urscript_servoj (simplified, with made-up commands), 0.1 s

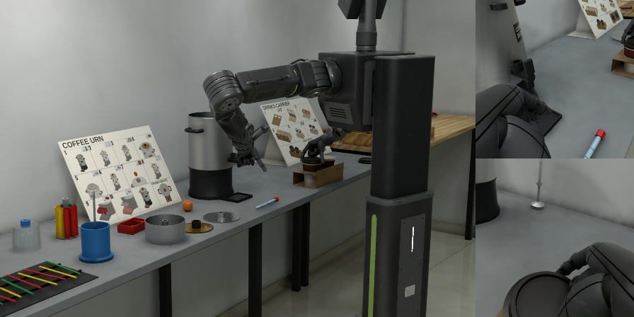R joints 68 60 -103 95 113 -17 -2, 498 -196 98, -18 49 -86, 94 35 0, 56, tips 14 -8 104, 13 82 105, 6 37 53, -9 36 47, -18 35 43. L joints 65 90 -107 135 45 -14 62, 332 206 154, -13 -53 -84, -97 24 0, 61, tips 13 11 103, 13 -90 104, 5 -36 62, -9 -34 56, -18 -32 50. Torso joints 768. Base. Camera -1426 1597 641, 79 -58 -20, -60 -80 0
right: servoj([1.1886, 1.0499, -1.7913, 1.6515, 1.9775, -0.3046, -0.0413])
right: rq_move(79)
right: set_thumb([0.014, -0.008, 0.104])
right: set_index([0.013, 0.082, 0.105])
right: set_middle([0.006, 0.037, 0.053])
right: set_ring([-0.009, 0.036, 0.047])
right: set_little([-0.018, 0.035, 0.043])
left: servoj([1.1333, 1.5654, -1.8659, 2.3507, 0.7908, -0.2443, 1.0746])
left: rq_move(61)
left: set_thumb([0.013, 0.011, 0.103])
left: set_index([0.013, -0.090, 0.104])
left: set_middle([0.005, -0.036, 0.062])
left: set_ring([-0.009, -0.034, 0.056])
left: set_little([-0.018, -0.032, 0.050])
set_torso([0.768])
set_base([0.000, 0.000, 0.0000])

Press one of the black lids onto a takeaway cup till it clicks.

right: servoj([1.1458, 1.0316, -1.7675, 1.6175, 2.0036, -0.3018, -0.0859])
right: rq_move(125)
right: set_thumb([0.011, 0.005, 0.107])
right: set_index([0.013, 0.069, 0.107])
right: set_little([-0.017, 0.034, 0.044])
left: servoj([1.1351, 1.5612, -1.8643, 2.3480, 0.7986, -0.2475, 1.0710])
left: rq_move(62)
left: set_index([0.013, -0.089, 0.104])
left: set_ring([-0.008, -0.033, 0.056])
left: set_little([-0.017, -0.032, 0.050])
